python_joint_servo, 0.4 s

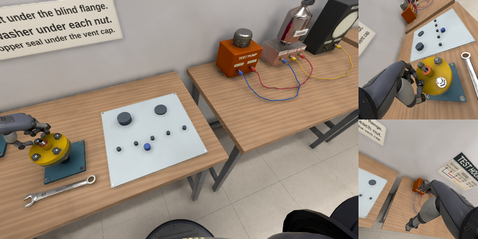R joints 131 60 -86 102 -86 98 -138, 479 -292 509, 0 0 -100, 100 0 0, 96, tips 15 -12 123, 21 106 124, 4 106 125, -13 107 122, -28 104 102. L joints 73 80 -87 92 118 -51 -56, 490 411 113, 0 0 -100, -59 81 0, 13, tips 17 -27 107, 17 -67 108, 7 -44 74, -10 -41 65, -22 -40 58. Torso joints 749. Camera 124 -13 607, 60 -10 -79, -17 -99 0
right.servo_j([2.292, 1.040, -1.494, 1.773, -1.504, 1.702, -2.402])
right.gripper.move(0.096)
right.move_thumb(0.015, -0.012, 0.123)
right.move_index(0.021, 0.106, 0.124)
right.move_middle(0.004, 0.106, 0.125)
right.move_ring(-0.013, 0.107, 0.122)
right.move_little(-0.028, 0.104, 0.102)
left.servo_j([1.270, 1.403, -1.512, 1.607, 2.052, -0.899, -0.982])
left.gripper.move(0.013)
left.move_thumb(0.017, -0.027, 0.107)
left.move_index(0.017, -0.067, 0.108)
left.move_middle(0.007, -0.044, 0.074)
left.move_ring(-0.010, -0.041, 0.065)
left.move_little(-0.022, -0.040, 0.058)
torso.move(0.749)

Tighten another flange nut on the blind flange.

left.servo_j([1.295, 1.370, -1.466, 1.557, 2.111, -1.075, -1.158])
left.gripper.move(0.014)
left.move_thumb(0.018, -0.026, 0.107)
left.move_index(0.017, -0.067, 0.109)
left.move_middle(0.007, -0.044, 0.075)
left.move_ring(-0.010, -0.040, 0.066)
left.move_little(-0.021, -0.039, 0.060)
